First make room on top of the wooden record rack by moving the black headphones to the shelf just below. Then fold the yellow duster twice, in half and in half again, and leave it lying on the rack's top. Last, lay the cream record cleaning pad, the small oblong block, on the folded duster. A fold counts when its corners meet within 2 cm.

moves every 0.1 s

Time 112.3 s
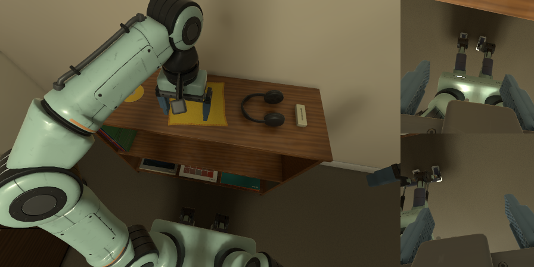C562 R626610271500600500598500482094e575560217 L499596315500600500598500482094e452562262

hold
L501501501
L502504503501500502500
L506509508503500505500
L511516514505499509500
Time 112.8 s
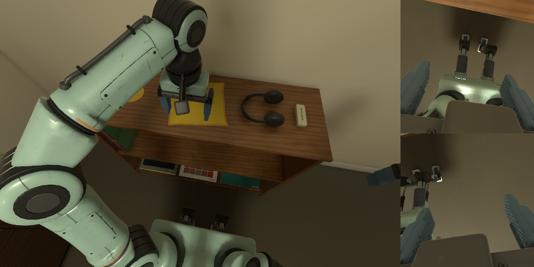C562 R626610272500600500598500482094e576560217 L500598317497600502598503482094e453562262

L517523520507499512500e520506519
L522529526510500514500e523509525
L527535532512501515500e526513531
L532540536515503514500e528517535
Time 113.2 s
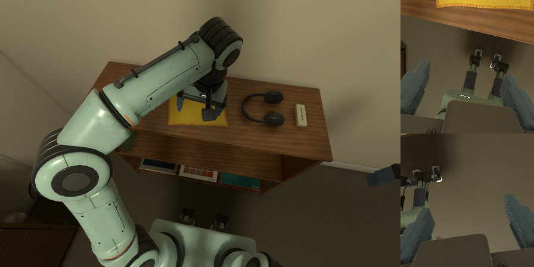C562 R626610272500600500598500482094e576560217 L507608325481597513596521484094e461565270

L539544539516504512500e529522538
L544547540517506508500e527528541
L549548539518507503500e524532542
L552547536518507497500e519537542
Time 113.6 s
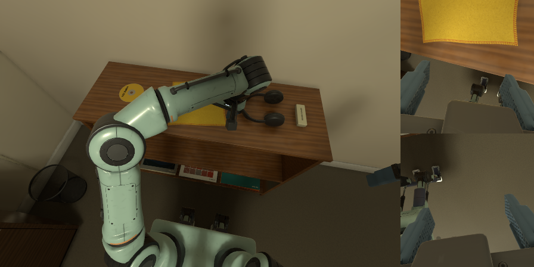C562 R626610272500600500598500482094e575560217 L522624339473591533593533483094e470574283

L554544533517507492500e514540541
L553539529515506488500e510543539
L551533526513505484500e506543536
L546526523511504482500e502542532
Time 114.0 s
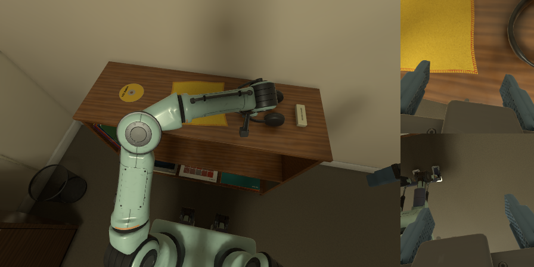C562 R626610272500600500598500482094e575560217 L540637348488586549595524482094e475588297

L540519520509502481500e499539527
L532512517508501482500e497535522
L525507514506500484500e496529516
L518504510504499487500e496522512
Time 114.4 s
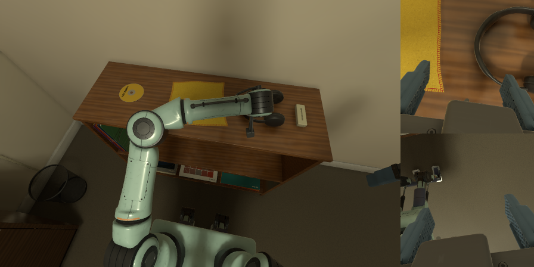C562 R626610271500600500598500482094e575560217 L551641354506582556598506482094e474600305

L511502507503499491500e497514507
hold
hold
hold
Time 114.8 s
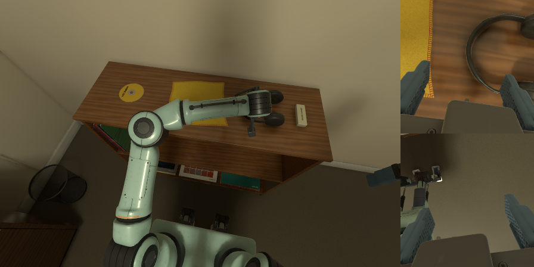C562 R626610271500600500598500482094e575560217 L553641355510581558599500483094e474603307

L501504504500501500493
L502509510500501500475
L504519519499502500500
L505524525499502500493
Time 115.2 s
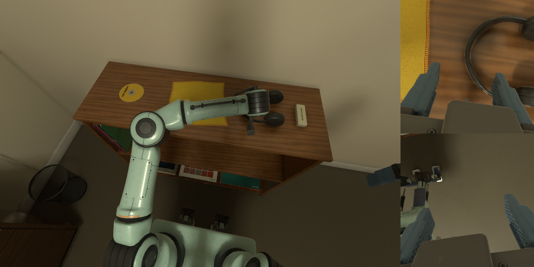C562 R626610272500600500598500482094e575560217 L553645359511581558598500482062e474605307

L505524525500503500500
L504519520
L502510511
hold
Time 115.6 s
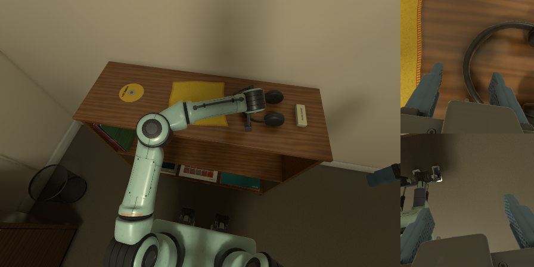C562 R626610272500600500598500482094e575560217 L555651365512581557598500480062e476610309

hold
hold
L501501504500499500496
L502504508500499500493
L504509514500498500500
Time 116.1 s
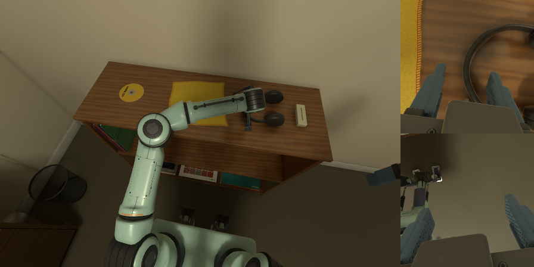C562 R626610272500600500598500482094e576560217 L555651366512581558598500480055e477610309

L504514517500498500495e511514503
L504519515
L502522511
L501521506
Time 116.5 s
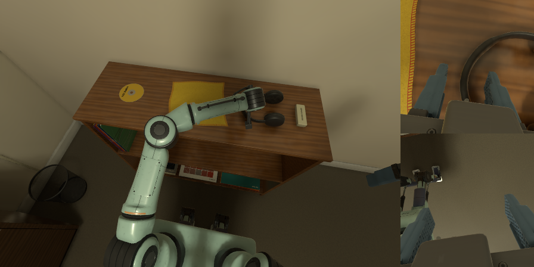C562 R626610272500600500598500482094e575560217 L556657371511581558598500482050e480615310

L500517503
L500510501
hold
hold
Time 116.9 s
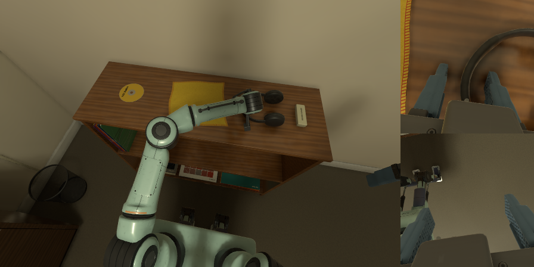C562 R626610272500600500598500482094e575560217 L556661372511581558598500482050e480617311

L500500500500500500493
hold
L500500500500500500493
hold
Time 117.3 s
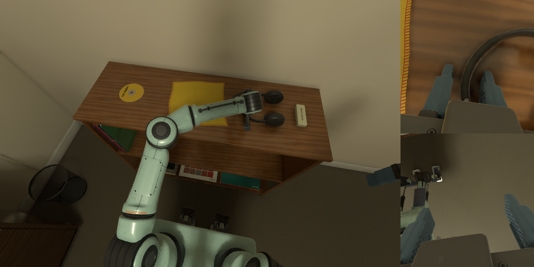C562 R626610272500600500598500482094e575560217 L556661372511581558598500482037e480617311

L500500499500500500493
hold
L500500500500500500493
hold
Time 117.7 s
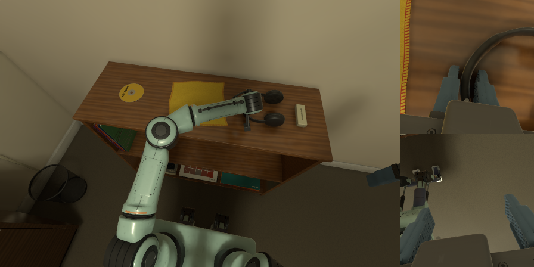C562 R626610272500600500598500482094e575560217 L556661372511581558598500482023e480616311

L500500500500500500493
hold
L500500500500500500493
hold
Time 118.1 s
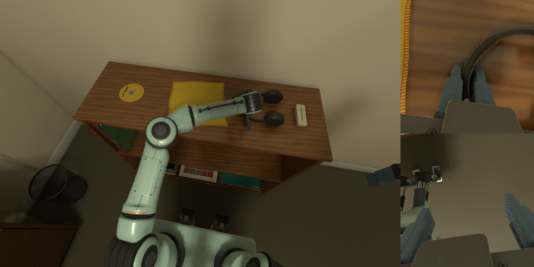C562 R626610272500600500598500482094e575560217 L556661372511581558598500482017e480616311

hold
hold
L499494498
L499486495
L498470488
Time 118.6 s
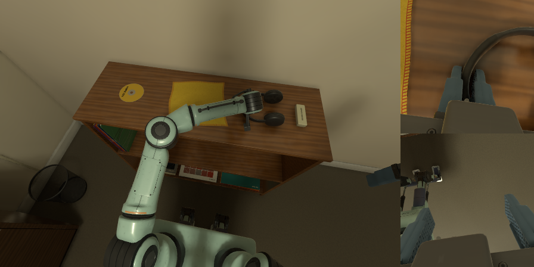C562 R626610271500600500598500482094e575560217 L556660372510581558598500482016e480616310

L498459479e494479494
L500457464500504499500e486476494
L501464450500509499500e478477495
L503478439501513499500e474479495
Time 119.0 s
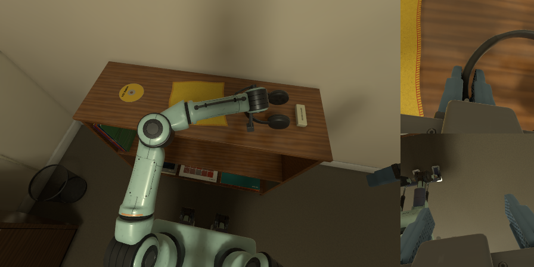C562 R626610272500600500598500482094e575560217 L556647361513581557598500478016e476608308

L504489433501515499500e474482495
L505497429500516499500e478486495
L506499428500517499500e482488496
L506500427500517499500e487489496
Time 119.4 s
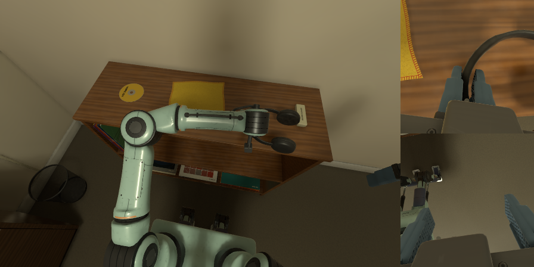C562 R626610272500600500598500482094e575560217 L557644339523580555592501461016e469602307

L506501428500517499500e491490496
L506503428500517499500e495492496
L506508429500517499500e500495497
L505521436500513499500e507501500
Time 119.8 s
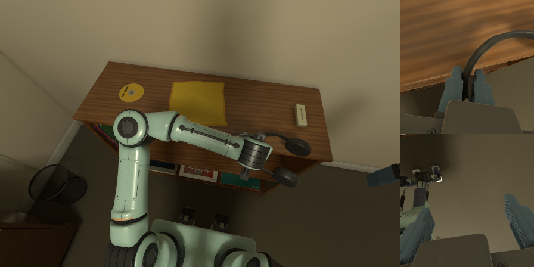C562 R626610271500600500598500482094e575560217 L559645315534579551582501443016e467599305

L504536446e516507503
L502552464500499499500e523517507
L501562480500493499500e528525509
L499567492500490499500e529533510
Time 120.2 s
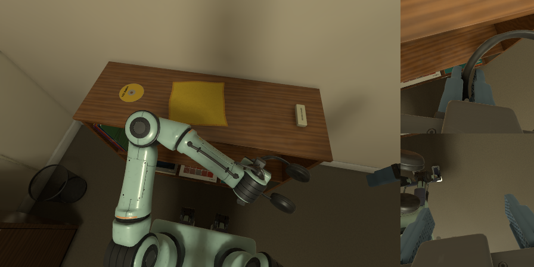C562 R626610272500600500598500482094e575560217 L560660300536579551581501441016e474603307

L498569498500489499500e529538510
L498570500500489499500e528541509
L498570501501489498500e527544507
L498570503501488498500e526547504
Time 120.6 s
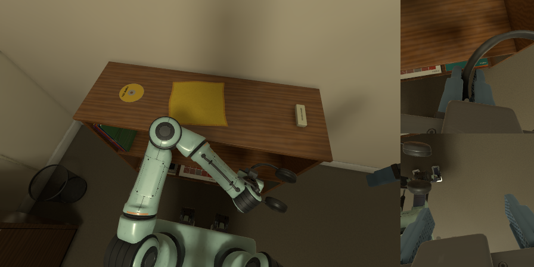C562 R626610272500600500598500482094e575560217 L559684300529578556588501453016e484617310

L498569505501488499500e522548503
L497568510500488499500e517548501
L495566516500487499500e512547500
L493564524501485499500e508545499
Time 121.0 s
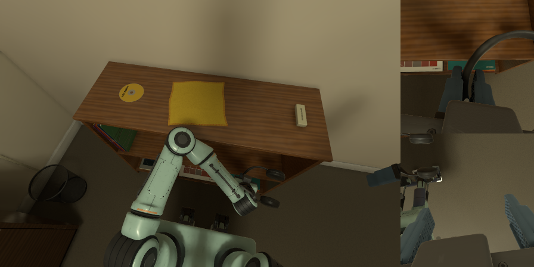C562 R626610272500600500598500482094e575560217 L558707303521577560594501466016e491633310

L492561531502483499500e505544498
L491556539502481499500
L490552545502480499500
L488546551503480499500
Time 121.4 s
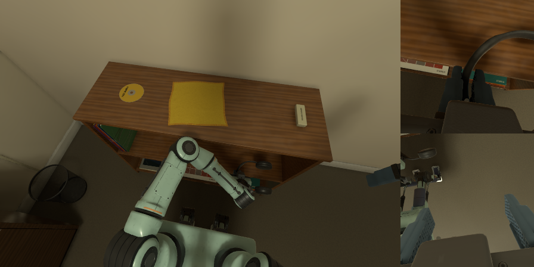C562 R626610272500600500598500482094e575560217 L555727315507576565599502487016e493647309

L488542555503480498500
L487538557503480498500
L488537557503481498500
L489535549502483499500
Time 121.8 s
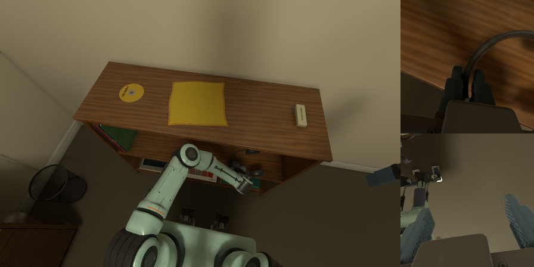C562 R626610272500600500598500482094e575560217 L551741334492573568599501511016e495657306

L492533539502486499500
L495531526
L498530517501496499500e512518487
L500530510e512516487
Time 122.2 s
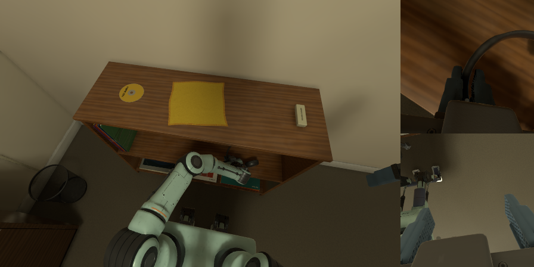C562 R626610272500600500598500482094e575560217 L549753344483572567597501524016e499666302

L502529506e514514486
L502526503e512512487
L502521502e512510488
L500514501
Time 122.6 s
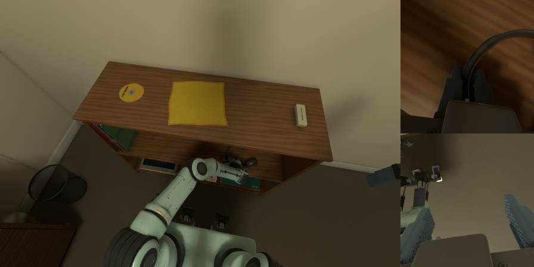C562 R626610272500600500598500482094e576560217 L549761346484572567597499524017e503669298

hold
hold
hold
hold
